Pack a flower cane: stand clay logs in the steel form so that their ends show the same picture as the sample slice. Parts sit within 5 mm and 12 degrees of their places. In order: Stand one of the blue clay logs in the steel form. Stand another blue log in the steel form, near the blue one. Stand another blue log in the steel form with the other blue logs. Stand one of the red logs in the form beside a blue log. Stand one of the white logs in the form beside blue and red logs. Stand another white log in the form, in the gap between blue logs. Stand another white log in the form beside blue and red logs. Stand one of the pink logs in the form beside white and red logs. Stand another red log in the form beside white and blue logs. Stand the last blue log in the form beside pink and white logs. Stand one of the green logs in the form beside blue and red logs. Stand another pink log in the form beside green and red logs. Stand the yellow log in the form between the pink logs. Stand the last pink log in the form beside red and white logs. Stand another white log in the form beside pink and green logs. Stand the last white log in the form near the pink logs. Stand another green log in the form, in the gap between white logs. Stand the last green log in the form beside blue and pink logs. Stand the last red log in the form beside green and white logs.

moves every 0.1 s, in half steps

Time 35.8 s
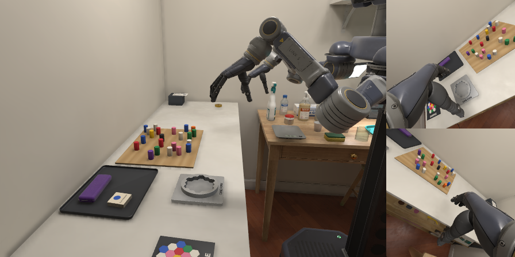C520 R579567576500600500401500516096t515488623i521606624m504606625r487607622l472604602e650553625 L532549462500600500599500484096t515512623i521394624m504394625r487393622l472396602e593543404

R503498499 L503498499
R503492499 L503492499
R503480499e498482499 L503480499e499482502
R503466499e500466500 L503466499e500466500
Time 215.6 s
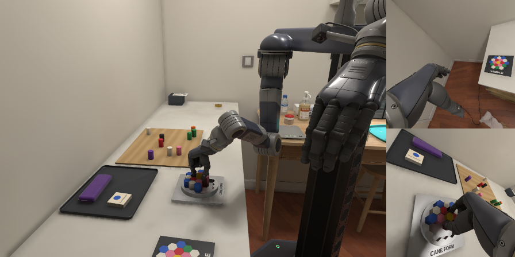C520 R505615448500600500421500562009t516529624i515561626m507545563r490543556l478542551e572600483 L553541344500600500579500561096t515512623i521394624m504394625r487393622l472396602e637535349

R502510501
R502508501
R502506501
hold
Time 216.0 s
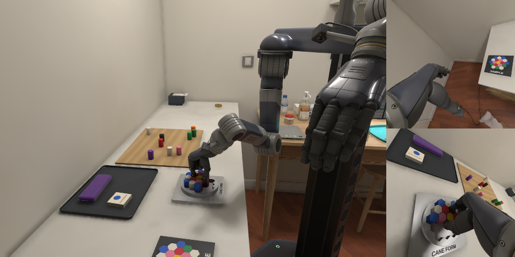C520 R505616448500600500421500562009t516529624i515561626m507545563r490543556l478542551e573600484 L553541344500600500579500561096t515512623i521394624m504394625r487393622l472396602e637535349

R501500503
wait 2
Rt500508498i501492498
Rt500502499i500498499
Rt500499500i500501500
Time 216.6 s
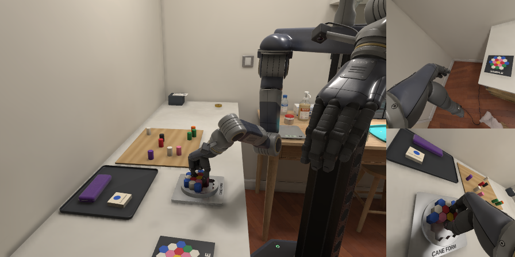C520 R505617448500600500421500562010t516529624i515562626m507545563r490543556l478542551e573600484 L553541344500600500579500561096t515512623i521394624m504394625r487393622l472396602e637535349

Rt500498500i500502500
Rt500497500i500503500
Rt500496500i499505500m500500501
Ri500506500m500500502r500500503l500499501
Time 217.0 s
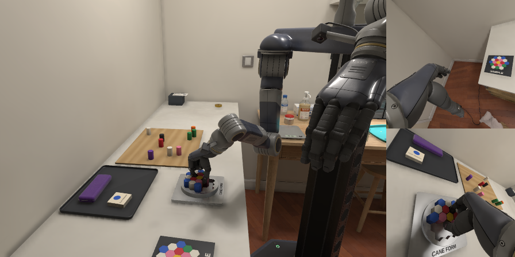C520 R505617448500600500421500562015t515525624i515565626m507545563r490543556l478542551e573600484 L553541344500600500579500561096t515512623i521394624m504394625r487393622l472396602e637535349

Rt500499500i500504500m500499507r500497506l501498505
Rm500499504r500499504l501498504
Ri500502500m500499507r500497504l501498504
R499496502m499500505r500498503l500499505
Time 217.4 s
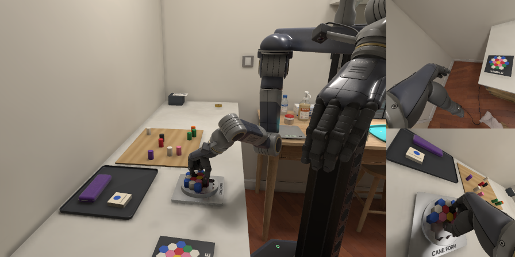C520 R505616448500600500421500562017t515524624i515568626m507543569r490541561l479539555e573600484 L554541344500600500579500561096t515512623i521394624m504394625r487393622l472396602e637535349

R499480502m499500505r500498503l500500504
R500460507r500500502
R497446519500502500500m500500502
R490446537500506500500i500499500r500501501
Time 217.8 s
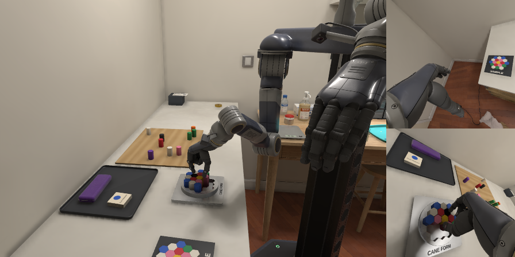C520 R504609449500600500422500562018t516524624i515570626m506543573r490539565l478539559e571599481 L553541344500600500579500561096t515512623i521394624m504394625r487393622l472396602e637535349

R480466566500510500500r500501501
R473488592500512500500
R469500604500514500500r500500501
R471500606500516500500
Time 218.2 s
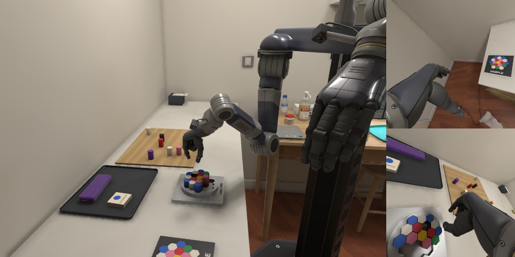C520 R499605467501600500428501569017t516524624i515569626m506543574r490540566l478539559e570600485 L553541344500600500579500561096t515512623i521394624m504394625r487393622l472396602e637535349

R469500604500516500500
R471500603502516501500
R471500603501516503500
R471498603501516503500
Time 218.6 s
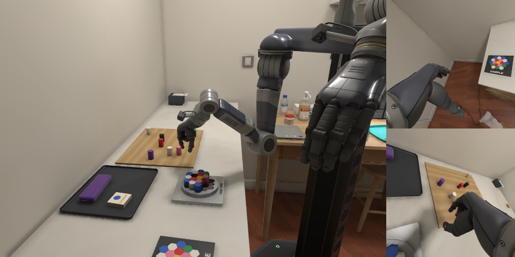C520 R492605489500600500437500577017t516524624i515569626m506543574r490540566l478539559e568601488 L553541344500600500579500561096t515512623i521394624m504394625r487393622l472396602e637535349

R470498600502516501500
R472500594500514500500
R478506581500510500500
R483510563502508501500
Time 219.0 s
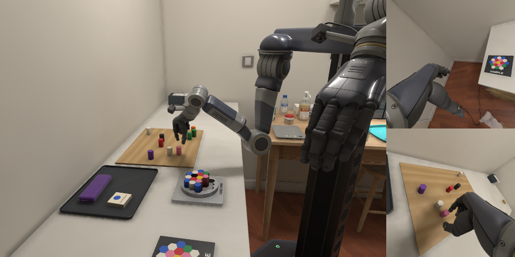C520 R486605510501600499445501583017t516524624i515569626m506543574r490540566l478539559e563600489 L553541344500600500579500561096t515512623i521394624m504394625r487393622l472396602e637535349

R490518537
R498524518
R500514507
R501504503
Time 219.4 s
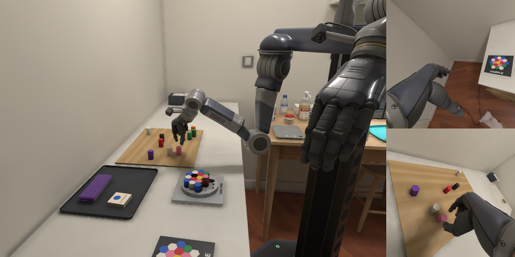C520 R484609515500600500446500584017t516524624i515569626m506543574r490540566l478539559e564601491 L553541344500600500579500561096t515512623i521394624m504394625r487393622l472396602e637535349

hold
hold
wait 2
R503498499
hold
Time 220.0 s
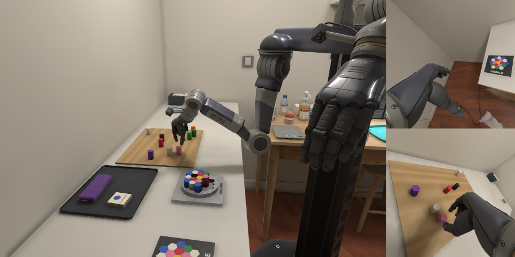C520 R484609515500600500446500584017t516524624i515569626m506543574r490540566l478539559e564601491 L553541344500600500579500561096t515512623i521394624m504394625r487393622l472396602e637535349

hold
R502502501i500501500
R501510503500502500500t500499500
R499518504
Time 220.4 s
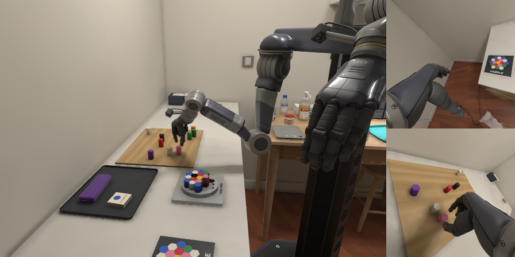C520 R484611515500600500447500585018t515524624i516570626m506543574r490540566l478539559e565601491 L553541344500600500579500561096t515512623i521394624m504394625r487393622l472396602e637535349

R499522504500502500500
R501524503
R502520501
R502516501
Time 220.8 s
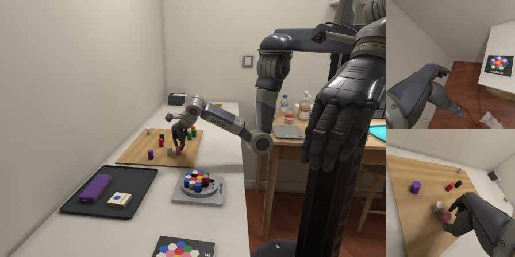C520 R484615515500600501448500585019t515523624i516570626m506543574r490540566l478539559e567601493 L553541344500600500579500561096t515512623i521394624m504394625r487393622l472396602e637535349

hold
hold
hold
Rt500505500i500494500
hold
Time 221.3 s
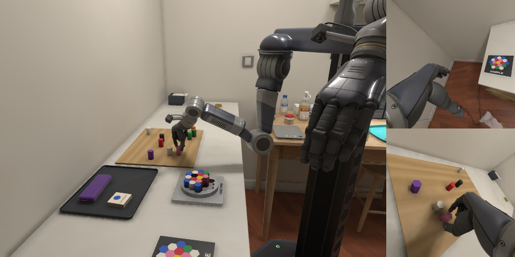C520 R484616515500600500448500585015t515526624i516568626m506543574r490540566l478539559e568602493 L553541344500600500579500561096t515512623i521394624m504394625r487393622l472396602e637535349

Ri500494499
Rt499504500i500493499
Ri500494500
Rt499500500i499500500
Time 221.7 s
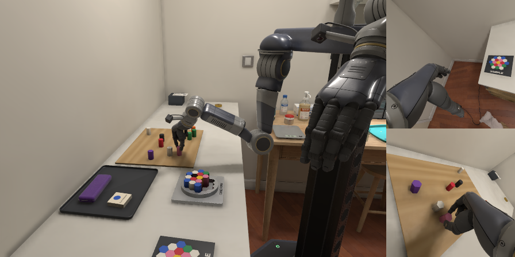C520 R484616515500600500448500585010t515528625i515562626m506543574r490540566l478539559e568602493 L553541344500600500579500561096t515512623i521394624m504394625r487393622l472396602e637535349

Rt501504499i500497499m500500499r500500499
Rt501509498i501493497m500500497r500500497l501500498
Rt502511497i502490497
Rm500500497r500500497l501501497
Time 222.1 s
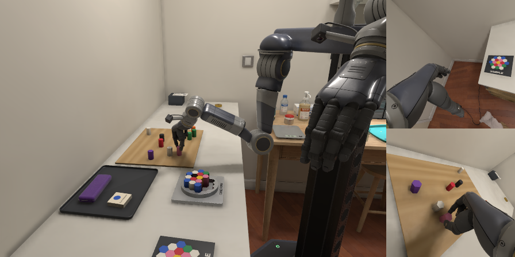C520 R484616515500600500448500585009t515529624i516562625m506543572r490540563l479539557e568602493 L553541344500600500579500561096t515512623i521394624m504394625r487393622l472396602e637535349

R502490501t501512497i501489497m500500497r500500497
R502470501i501489497m500500497r500500497l500500498
R502450501500498500500m500500497r500500497l500500498
R501434498500492500500m500500497r500500497l500500498
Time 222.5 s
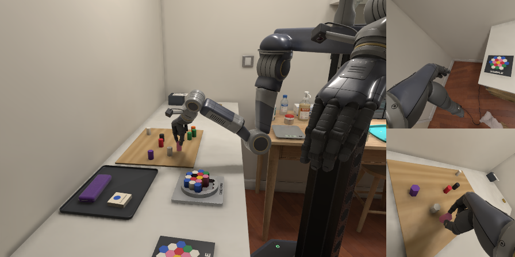C520 R484608515500600501446500584008t515530624i515562625m506544568r490540560l479540555e565601491 L553541344500600500579500561096t515512623i521394624m504394625r487393622l472396602e637535349

R505436484500484500500
R511452464500474500500m500500497r500501498l500501498
R515472448500466500500
R517488442500464500500m500500497r500501498l500501498
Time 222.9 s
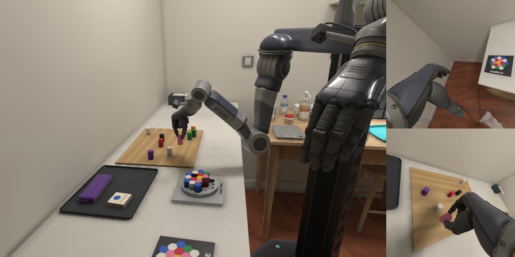C520 R486599506500600501430499571008t515530624i515562625m506544565r491541558l478541552e563600489 L553541344500600500579500561096t515512623i521394624m504394625r487393622l472396602e637535349

R519498443500464500500
R516500443498464499500
R515500445498464499500t501511497m500501499r499502499l500501499
R515500448500464500500
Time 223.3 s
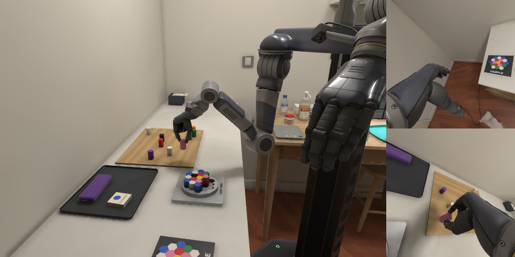C520 R490599493500600501413500549009t515530624i515562625m506544563r490542556l478542551e568601491 L553541344500600500579500561096t515512623i521394624m504394625r487393622l472396602e637535349

R516500451500466500500
R514500449498464499500
R514500449497464501500
R515498448499466502500
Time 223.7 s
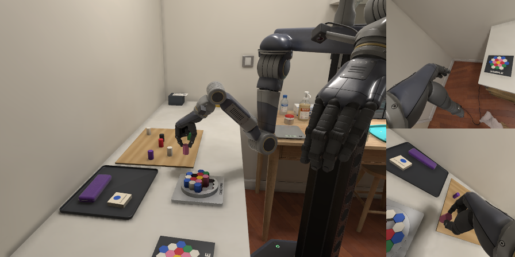C520 R493599482500600500403499524009t515530624i515562625m506545563r490543556l478542551e571602494 L553541344500600500579500561096t515512623i521394624m504394625r487393622l472396602e637535349

R515498448500464500500
R514500449500464500500
R515500448498466499500
R516498446498466499500
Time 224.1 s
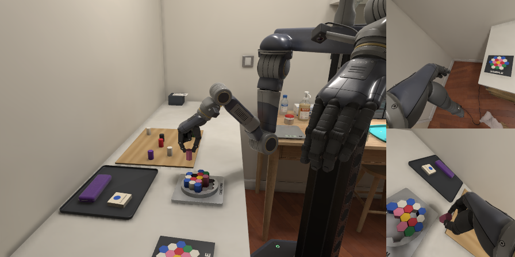C520 R496599470500600501400500497009t515530624i515562625m506545563r490543556l478542551e572602495 L553541344500600500579500561096t515512623i521394624m504394625r487393622l472396602e637535349

R516498443500464500500
R517500442500464500500
R517502442497466501500
R517504442497470501500
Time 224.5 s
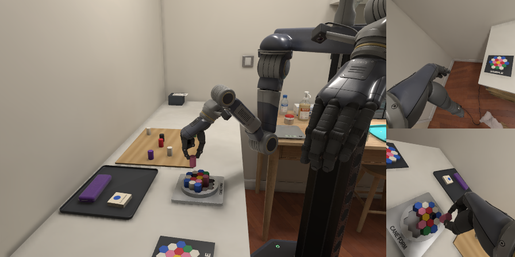C520 R500600456499600500404500471009t515530624i515562625m506545563r490543556l478542551e572602494 L553541344500600500579500561096t515512623i521394624m504394625r487393622l472396602e637535349

R514508454500478500500
R508516474500488500500
R503518492498496499500
hold
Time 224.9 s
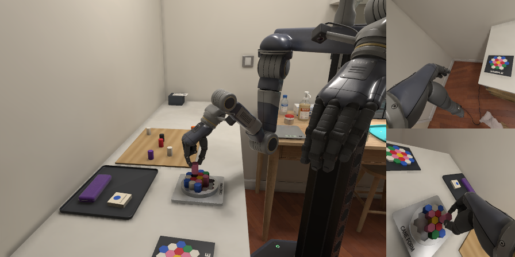C520 R501603451500600500407500463009t515530624i515562625m506545563r490543556l478542551e572602495 L553541344500600500579500561096t515512623i521394624m504394625r487393622l472396602e637535349

hold
hold
hold
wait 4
R502502501501500503500
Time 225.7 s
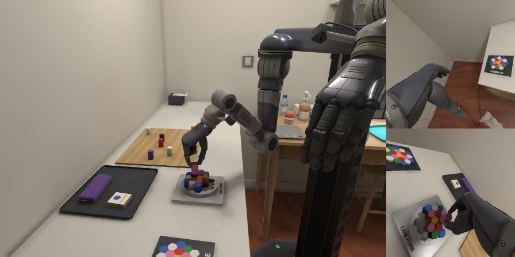C520 R501603451500600500407500463009t515530624i515562625m506545563r490543556l478542551e572602495 L553541344500600500579500561096t515512623i521394624m504394625r487393622l472396602e637535349

R502506501501502503500
R499510502501502503500
R499512502
R502510501
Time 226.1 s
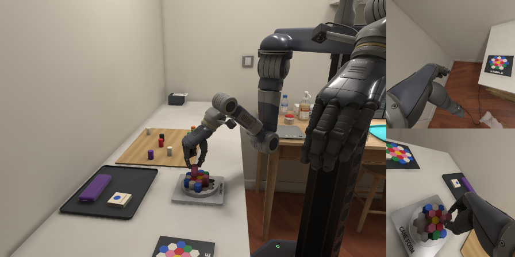C520 R501605451498600501407498464009t515530624i515562625m506545563r490543556l478542551e574603497 L553541344500600500579500561096t515512623i521394624m504394625r487393622l472396602e637535349

R502510501
R501510503
R501510503
R501510503
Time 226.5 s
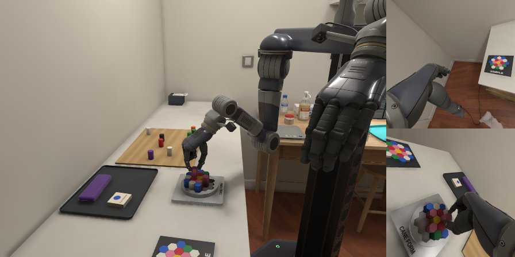C520 R501608451498600501407498464009t515530624i515562625m506545563r490543556l478542551e575603498 L553541344500600500579500561096t515512623i521394624m504394625r487393622l472396602e637535349

R502510501
R502510501
R501510503
R501510503
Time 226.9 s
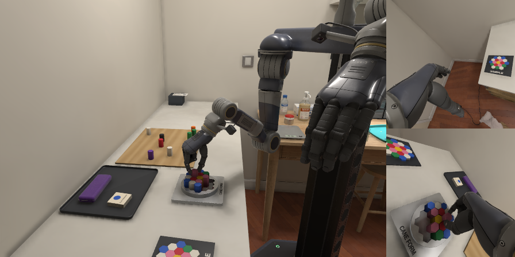C520 R501610451498600501407498464009t515530624i515562625m506545563r490543556l478542551e576603500 L553541344500600500579500561096t515512623i521394624m504394625r487393622l472396602e637535349

R501510503
R502508501
R502506501
R502504501
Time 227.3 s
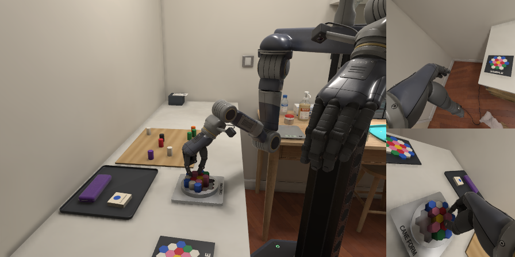C520 R501612451498600501407498464009t515530624i515562625m506545563r490543556l478542551e577603501 L553541344500600500579500561096t515512623i521394624m504394625r487393622l472396602e637535349

hold
hold
Rt500507498i501492497
Rt500502499i500498499
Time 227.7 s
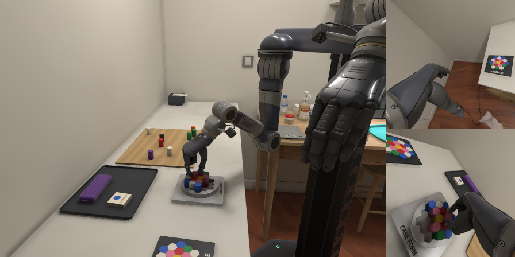C520 R501612451498600501407498464009t515530624i515562625m506545563r490543556l478542551e577603501 L553541344500600500579500561096t515512623i521394624m504394625r487393622l472396602e637535349

Rt500499500i500501500
Rt500498500i500502500
Rt500497500i500503500
Rt500495500i500505500m500500501
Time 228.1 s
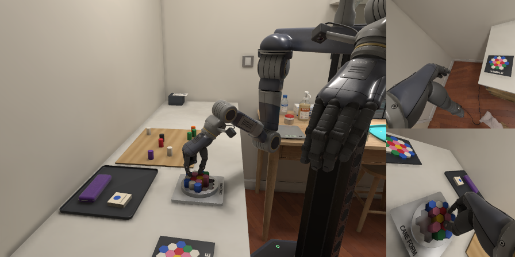C520 R501612451498600501407498464013t515527624i515565625m506545563r490543556l478542551e577603501 L553541344500600500579500561096t515512623i521394624m504394625r487393622l472396602e637535349

Rt500494500i500506500m500500502r500498503l500499501
Rm500498507r500498506l501498505
Rt500498500m500498508r500499505l501498507
Rm500499507r500500503
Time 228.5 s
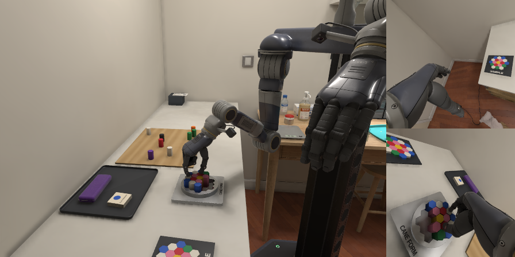C520 R501612451498600501407498464020t515522624i515570625m506542570r490541561l479540556e577603501 L553541344500600500579500561096t515512623i521394624m504394625r487393622l472396602e637535349

R501494503m500501505r500500502l500500503
R501478503m500500502r500500502l500500502
R498460506500502500500t500501500m500501502r500500502
R490452522500506500500r500500502
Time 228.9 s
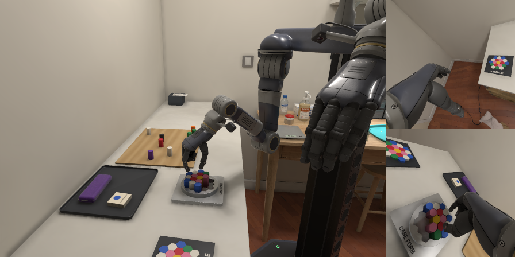C520 R500606452498600501406498465020t515523624i515571625m507543574r490541564l478540559e575603499 L553541344500600500579500561096t515512623i521394624m504394625r487393622l472396602e637535349

R480456544500508500500r500500502l501499501
R467474572500514500500r500500502
R458490592500518500500
R456498600500520500500e491498492
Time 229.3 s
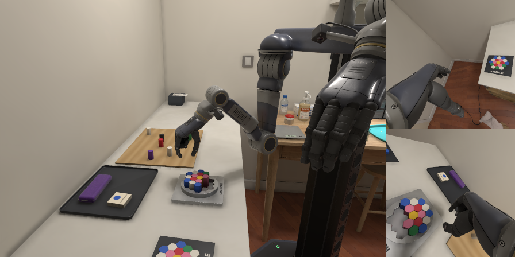C520 R492601468498600501403498476020t515523624i515571625m507544574r490541566l479539560e572603496 L553541344500600500579500561096t515512623i521394624m504394625r487393622l472396602e637535349

R456500600500520500500
R455500597500522500500
R454500599500524500500
R456500600500524500500
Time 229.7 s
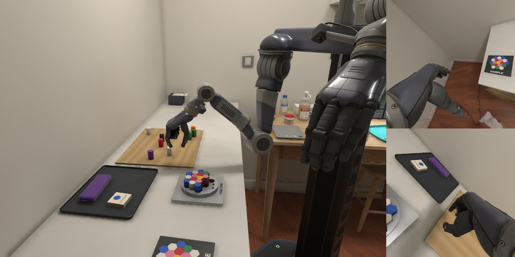C520 R482602490499600500400499493020t515523624i515571625m507544574r490541566l479539560e567602493 L553541344500600500579500561096t515512623i521394624m504394625r487393622l472396602e637535349

R457500598500524500500
R457498598500524500500
R457498598502524501500
R455498597502526501500
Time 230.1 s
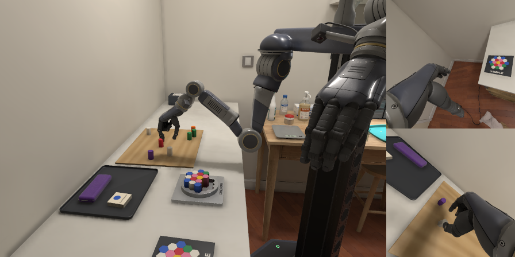C520 R472602511499600501401499512020t515523624i515571625m507544574r490541566l479539560e557599491 L553541344500600500579500561096t515512623i521394624m504394625r487393622l472396602e637535349

R454498599500526500500
R456500600500526500500
R457500598502526501500
R458498597502524501500
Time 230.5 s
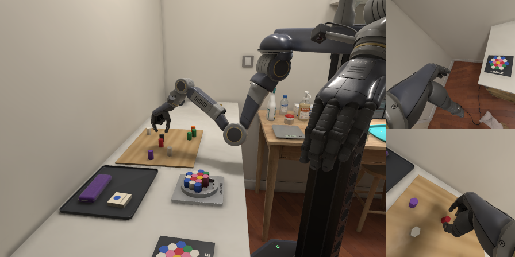C520 R462602533500600500405500531020t515523624i515571625m507544574r490541566l479539560e543593492 L553541344500600500579500561096t515512623i521394624m504394625r487393622l472396602e637535349

R455498597502524501500
R455498597502524501500
R455498597501524503500e442458529
R455498597501522503500
